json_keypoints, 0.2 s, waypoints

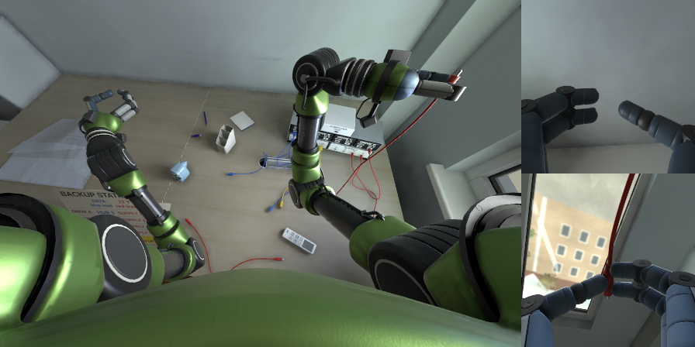R 379 -335 1393, -4 -100 -6, 90 -1 -43, 2, tips 0 -9 127, 12 10 131, -12 10 131. L 553 422 1254, 99 -9 13, 8 99 11, 20, tips 0 19 129, 12 -18 130, -12 -18 130. Base. Head 0 62. Camera 98 1 1595, 47 0 -88, 0 -100 0
{"right": {"points": [383.0, -215.8, 1400.8, 368.6, -335.4, 1397.8, 388.6, -335.6, 1388.4], "thumb": [0.0, -9.3, 126.5], "index": [11.5, 10.3, 130.9], "middle": [-11.5, 9.6, 130.8]}, "left": {"points": [434.3, 433.8, 1237.8, 554.3, 442.1, 1255.9, 551.1, 402.7, 1251.5], "thumb": [0.0, 19.2, 129.1], "index": [11.5, -17.7, 130.4], "middle": [-11.5, -17.7, 130.1]}, "base": [0.0, 0.0, 0.000], "head": [-0.001, 1.081]}

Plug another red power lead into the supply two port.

{"right": {"points": [389.2, -211.3, 1335.3, 375.0, -330.9, 1335.1, 392.5, -331.3, 1325.3], "thumb": [0.0, 2.1, 119.3], "index": [11.5, -1.1, 123.9], "middle": [-11.5, -1.9, 123.7]}, "left": {"points": [434.3, 433.7, 1237.7, 554.3, 442.0, 1255.9, 551.1, 402.6, 1251.5], "thumb": [0.0, 19.1, 129.2], "index": [11.5, -17.8, 130.3], "middle": [-11.5, -17.7, 130.0]}, "base": [-0.1, 0.0, 0.000], "head": [-0.002, 1.081]}
